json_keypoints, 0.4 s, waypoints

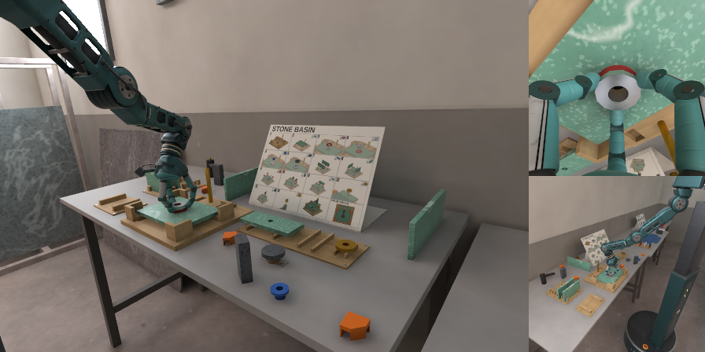R 374 286 61, 4 3 -100, 76 65 5, 46, tips 0 -30 152, 28 16 152, -27 16 152. Base. Camera 224 -661 383, 42 87 -26, 89 -45 -7
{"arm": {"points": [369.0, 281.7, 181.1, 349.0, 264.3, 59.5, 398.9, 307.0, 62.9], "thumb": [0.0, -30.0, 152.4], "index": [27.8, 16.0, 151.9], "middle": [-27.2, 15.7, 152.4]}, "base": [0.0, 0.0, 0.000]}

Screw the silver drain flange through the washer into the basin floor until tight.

{"arm": {"points": [370.1, 282.6, 180.2, 350.4, 292.8, 59.6, 399.7, 282.0, 61.2], "thumb": [1.0, -19.7, 149.4], "index": [11.1, 6.0, 145.1], "middle": [-13.3, 13.7, 148.3]}}
